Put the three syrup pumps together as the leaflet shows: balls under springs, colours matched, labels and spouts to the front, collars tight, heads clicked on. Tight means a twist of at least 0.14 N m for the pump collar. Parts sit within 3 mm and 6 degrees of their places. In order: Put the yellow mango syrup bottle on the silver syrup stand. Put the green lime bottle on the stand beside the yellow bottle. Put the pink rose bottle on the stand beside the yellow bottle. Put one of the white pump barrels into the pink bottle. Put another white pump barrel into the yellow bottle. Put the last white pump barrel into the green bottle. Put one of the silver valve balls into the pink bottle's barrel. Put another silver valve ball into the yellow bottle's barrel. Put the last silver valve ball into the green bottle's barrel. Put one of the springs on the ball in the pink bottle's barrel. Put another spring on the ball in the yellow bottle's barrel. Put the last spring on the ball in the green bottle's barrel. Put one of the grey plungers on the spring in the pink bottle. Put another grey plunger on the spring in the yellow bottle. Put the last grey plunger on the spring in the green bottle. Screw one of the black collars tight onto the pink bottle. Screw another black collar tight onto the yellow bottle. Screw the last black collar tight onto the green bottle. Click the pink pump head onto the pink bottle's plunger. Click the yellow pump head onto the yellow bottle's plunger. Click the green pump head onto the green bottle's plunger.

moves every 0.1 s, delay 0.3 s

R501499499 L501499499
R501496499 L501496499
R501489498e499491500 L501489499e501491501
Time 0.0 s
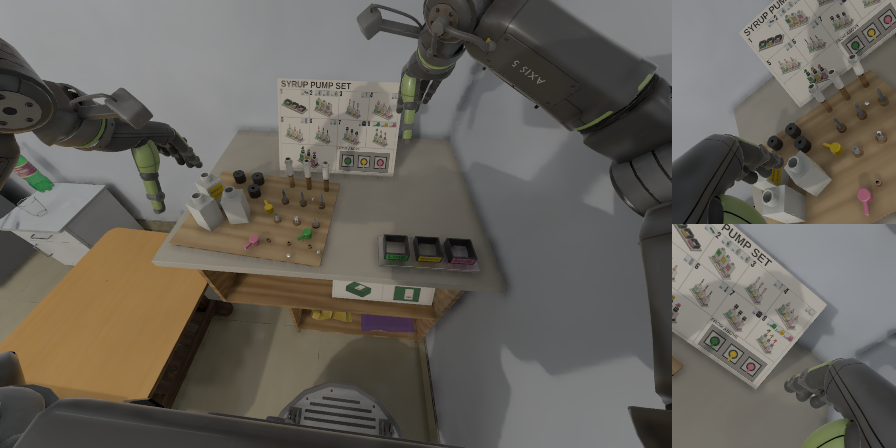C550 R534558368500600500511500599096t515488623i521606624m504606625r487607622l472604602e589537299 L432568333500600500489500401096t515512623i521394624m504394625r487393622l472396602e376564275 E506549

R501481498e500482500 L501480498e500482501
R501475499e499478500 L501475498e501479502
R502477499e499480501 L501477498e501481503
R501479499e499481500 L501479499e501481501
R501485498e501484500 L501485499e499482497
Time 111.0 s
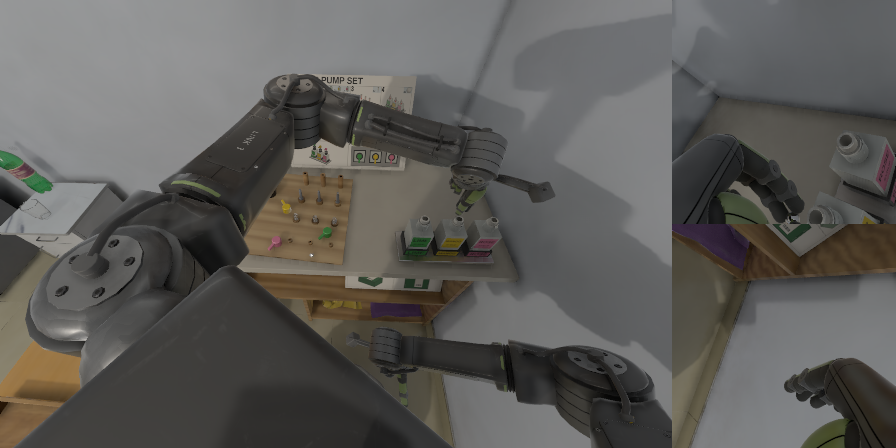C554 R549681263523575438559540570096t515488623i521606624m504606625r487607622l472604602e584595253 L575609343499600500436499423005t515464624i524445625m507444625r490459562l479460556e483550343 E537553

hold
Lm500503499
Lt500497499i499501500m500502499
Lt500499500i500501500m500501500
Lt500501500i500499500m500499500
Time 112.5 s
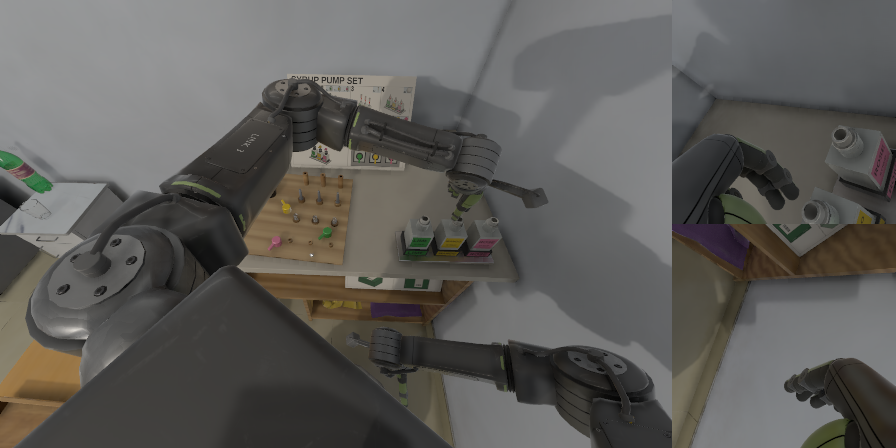C554 R549681263523575438559540570096t515488623i521606624m504606625r487607622l472604602e584595253 L572610343500600500434500425027t515474624i524432625m507432625r490459564l478460558e482552343 E537553

L439503500499507501500l501500501
L440505498499507501500
L441508495500506501500
L441510493500506501500
L442512492499506500500
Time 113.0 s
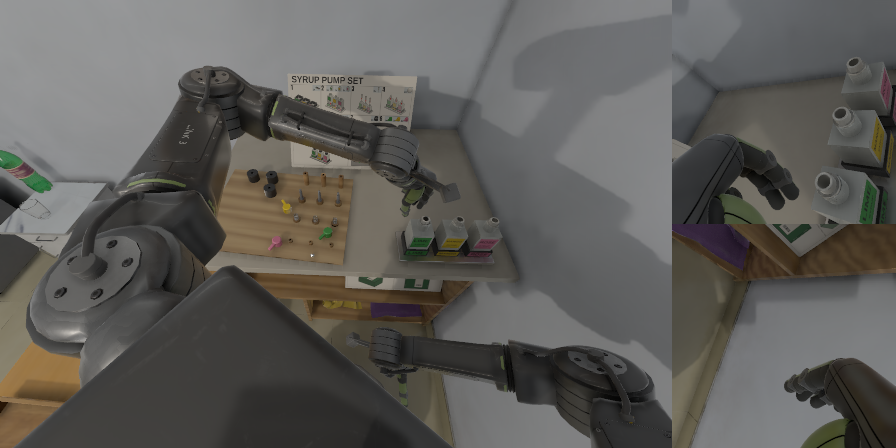C554 R549681263523575438559540570096t515488623i521606624m504606625r487607622l472604602e585595253 L541609345500600500425500434027t515474624i524432625m507432625r490460566l479461559e452549346 E537553

L443514491499506500500
L444517489500506501500
L446520487500506501500
L449526487500506501500
L453531488500506500500
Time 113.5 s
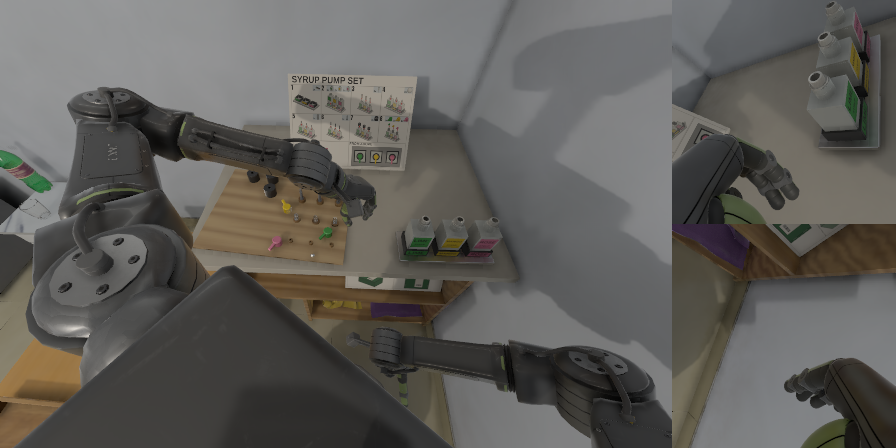C554 R549681263523575438559540570096t515488623i521606624m504606625r487607622l472604602e585595253 L509616341499600500418499443027t515474624i524432625m507432625r490460566l479461560e417552334 E537553

L464536490499506500500
L476538493499505501500
L488533496500503501500
L497523498
L500511499
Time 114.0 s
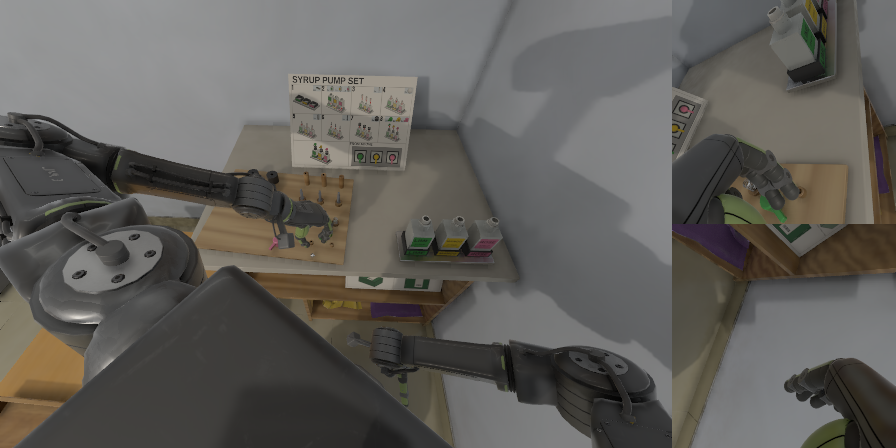C554 R550681263523575438559540570096t515488623i521606624m504606625r487607622l472604602e586595254 L485634336499600499412498453027t515474624i524432625m507432625r490460566l479461560e397551316 E537553

hold
hold
hold
hold
hold
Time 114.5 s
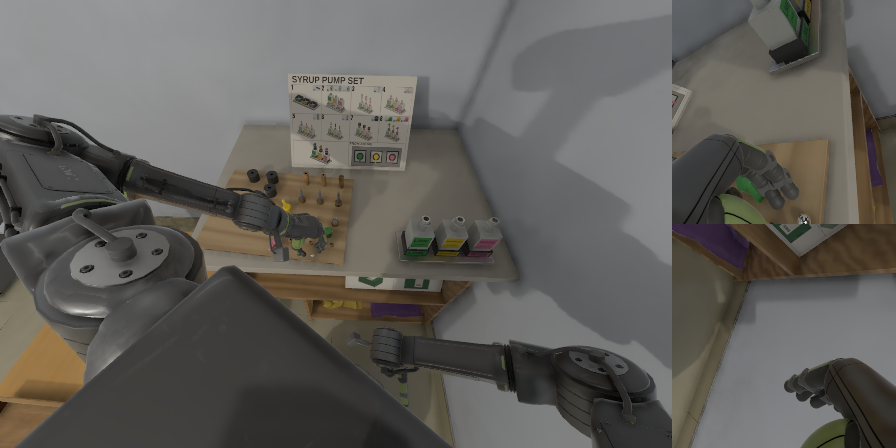C554 R549681263523575438559540570096t515488623i521606624m504606625r487607622l472604602e585595253 L483642335498600499411498455027t515474624i524432625m507432625r490460566l479461560e398552318 E537553

L501499500
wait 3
Lt500497499i500502499m500502499
L501501499t500496499r500499498l500500498
L501503498t500497500i500501500r500499500l500500499
L501504498t500498500i500501500r500500499l500500499
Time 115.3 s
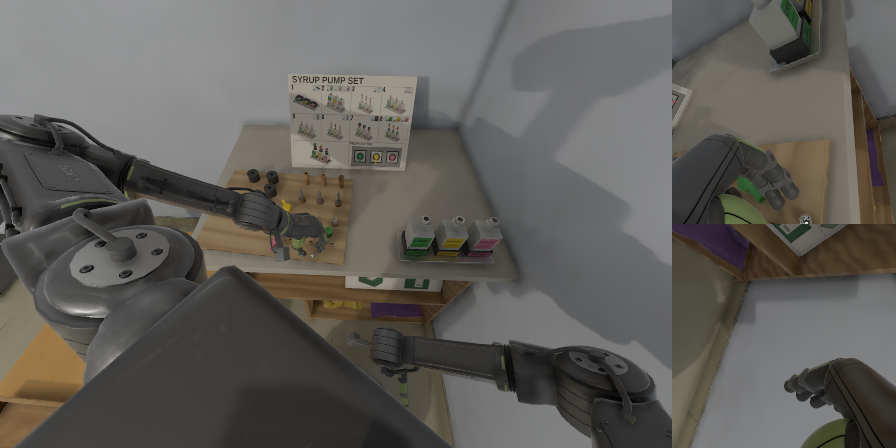C554 R549681263523575438559540570096t515488623i521606624m504606625r487607622l472604602e585595253 L483642335498600499411498454027t515474624i524432625m507432625r490460566l479461560e398552318 E537553

L500503498r500500498l500500499
L500503498t500499500m500501500r500500497l500500498
L500503498i500499500m500500501r500500501l500500501
L500503499t500498500i499500500r500500501l501500500
L500503499r500499500l501500500
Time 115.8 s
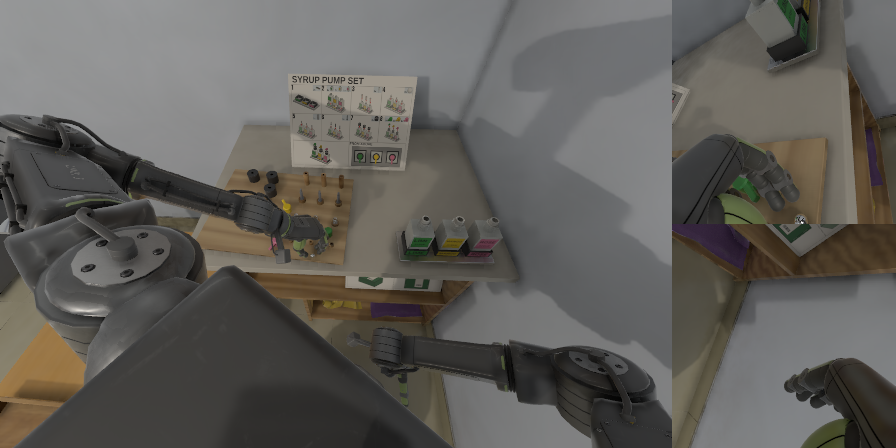C554 R549681263523575438559540570096t515488623i521606624m504606625r487607622l472604602e585595253 L483644335498600499411498454021t515470624i524434625m507434624r490460564l478461558e399553319 E537553

L501503499t500502500i500501500m500501500r500500502l500500501
L501502499r500500502l500500502
L500501499
L500501498
L500501498
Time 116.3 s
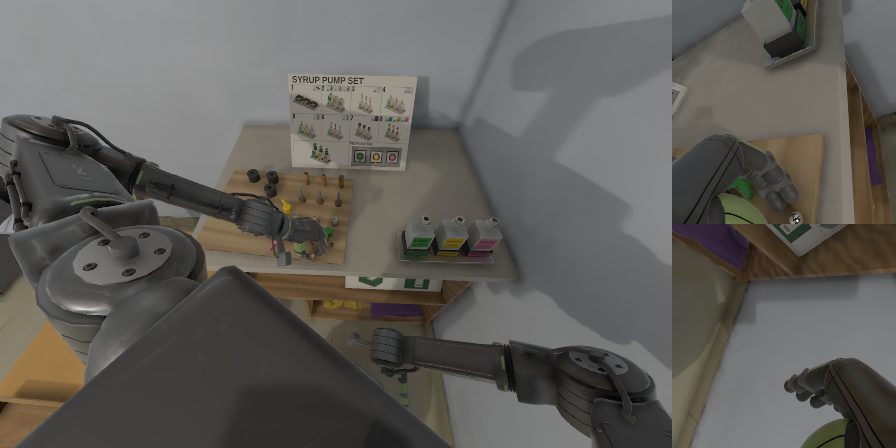C554 R549681263523575438559540570096t515488623i521606624m504606625r487607622l472604602e585595253 L483647335498600499411498454021t515470624i523435625m507434625r490460565l479461558e400553320 E537553

L500501499
hold
L500500499
L500501499
hold
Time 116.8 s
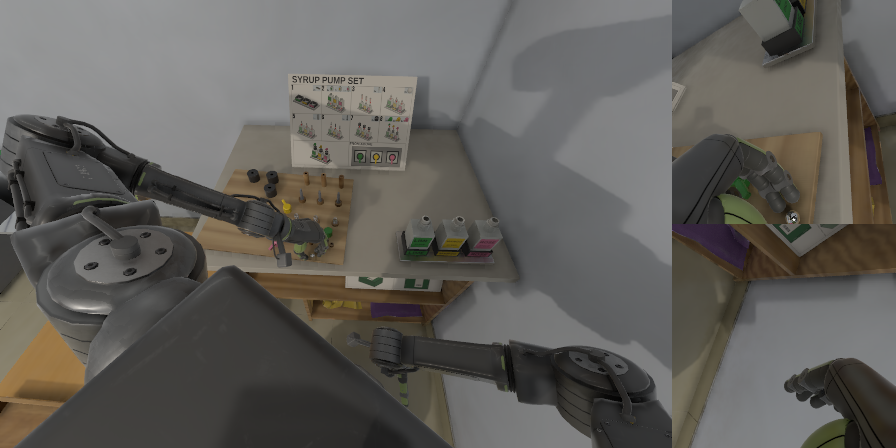C554 R549681263523575438559540570096t515488623i521606624m504606625r487607622l472604602e585595253 L483648335498600499411498455022t515472624i524435625m507435625r490459566l479461560e401554321 E537553

L500499499i500500501m499499501
hold
hold
Li500499500
hold
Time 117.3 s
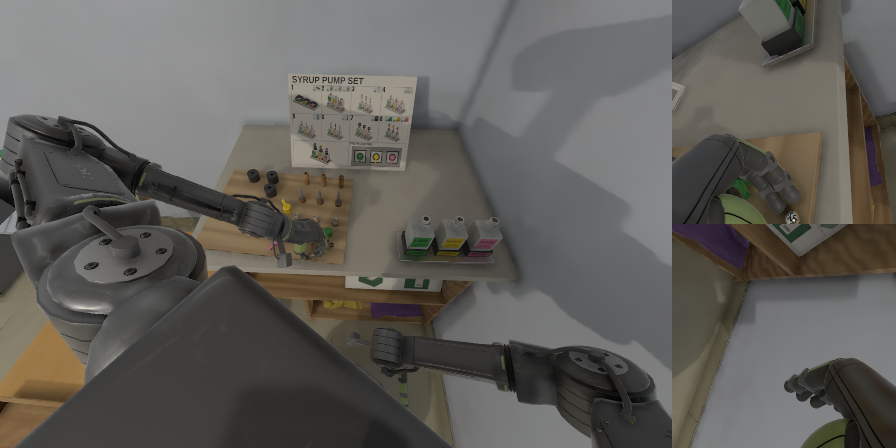C554 R549681263523575438559540570096t515488623i521606624m504606625r487607622l472604602e585595253 L484648335498600499411498455022t515472624i524435625m506435625r490459566l479461560e401554321 E537553

hold
L499499499t500496500i500505500m501505500
Li500505500
L499500499i500505500m500506500
Lt500497501i500505500m500506500
Lt500497501i500505500m500506500
Lt500496500i500506500m500506499
L499500498t500494500i500506500m500506500
Lt500497500i500503500m500506500
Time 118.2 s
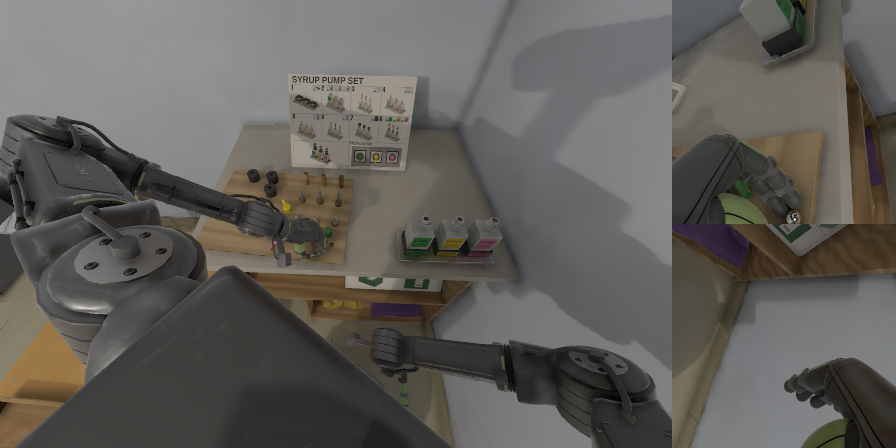C554 R549681263523575438559540570096t515488623i521606624m504606625r487607622l472604602e585595253 L483648335498600499411498455013t515468624i524441626m506439626r490459566l479461560e400554320 E537553

Lt500497499i499503499m500501499
Lt500495498m499501498r500500498l500500498
L500500498r500500497
Ll500500497
L500499499r500500497
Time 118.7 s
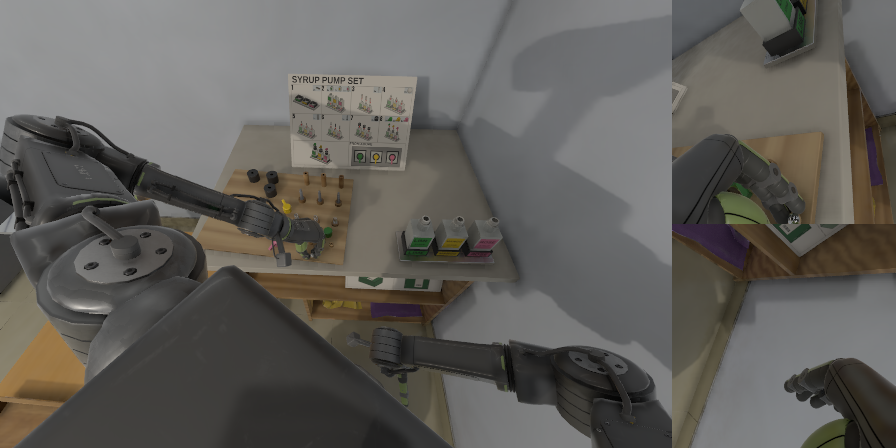C554 R549681263523575438559540570096t515488623i521606624m504606625r487607622l472604602e585595253 L483647335498600499411498455005t515466625i524445626m507446626r490459566l479461560e400554320 E537553

hold
hold
L500489499
L502477499500499500500
L511466499500498500500
